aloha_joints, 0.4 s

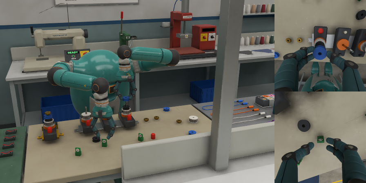R joints 124 42 -85 56 103 -90 -25, 652 -111 59, 1 0 -100, 41 91 1, 32, tips 0 -25 145, 12 24 147, -12 24 147. L joints 128 52 -67 102 -72 100 -8, 454 48 155, 1 0 -100, 0 -100 0, 28, tips 0 23 145, 12 -22 146, -12 -22 146. Torso joints 367. Base. Camera 1866 -319 688, -90 28 -33, 30 96 -1
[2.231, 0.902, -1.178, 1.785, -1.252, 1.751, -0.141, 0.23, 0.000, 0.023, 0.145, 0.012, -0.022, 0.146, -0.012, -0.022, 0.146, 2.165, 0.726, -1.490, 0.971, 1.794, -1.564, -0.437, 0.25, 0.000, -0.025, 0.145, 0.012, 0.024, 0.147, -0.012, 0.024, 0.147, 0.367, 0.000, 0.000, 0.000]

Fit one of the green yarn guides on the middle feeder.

[2.216, 0.905, -1.183, 1.799, -1.264, 1.739, -0.138, 0.11, 0.000, 0.008, 0.140, 0.012, -0.010, 0.142, -0.012, -0.010, 0.142, 2.106, 0.719, -1.490, 0.992, 1.762, -1.512, -0.425, 0.25, 0.000, -0.025, 0.146, 0.012, 0.024, 0.147, -0.012, 0.024, 0.147, 0.367, 0.000, 0.000, 0.000]
